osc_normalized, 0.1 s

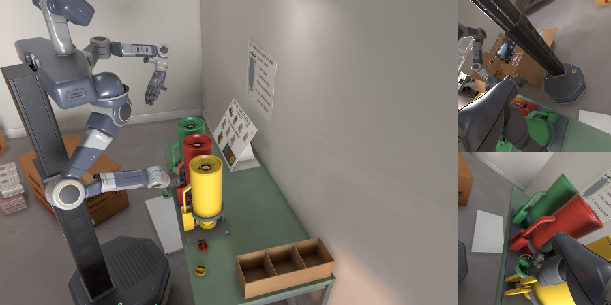R 243 -223 852, 13 2 -99, 73 68 11, 0, tips 15 40 124, 16 55 125, 6 45 63, -10 42 56, -22 42 51. L 466 239 1062, 10 -4 -99, 88 47 6, 96, tips 15 36 106, 21 -130 107, 4 -131 108, -13 -131 105, -31 -125 84. Base. Camera -218 -1171 1779, 53 63 -57, 77 -63 2

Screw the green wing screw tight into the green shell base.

[0.069, 0.131, 0.076, -0.009, -0.019, 0.079, 1.00, 0.000, 0.000, 0.000, 0.000, 0.000, 0.000, 0.000, 0.000, 0.000, 0.000, 0.000, 0.000, 0.000, 0.000, 0.000, 0.000, 0.000, 0.000, 0.000, 0.000, 0.000, -1.00, 0.000, 0.000, 0.000, 0.000, 0.000, 0.000, 0.000, 0.000, 0.000, 0.000, 0.000, 0.000, 0.000, 0.000, 0.000, 0.000, 0.000, 0.000]
